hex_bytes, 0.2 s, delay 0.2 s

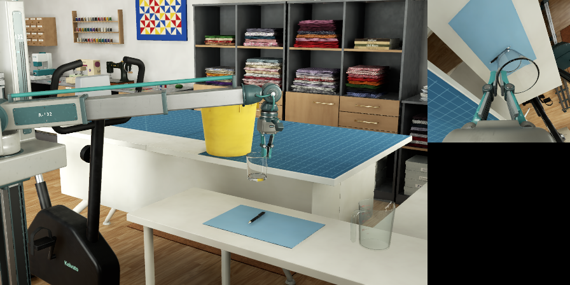R 190 483 1895, -6 100 -2, -93 -6 -35, 5. Base. Camera 747, 0 22 97, 100 1 0

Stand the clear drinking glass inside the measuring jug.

800800800800800800FFFB3A7CF829
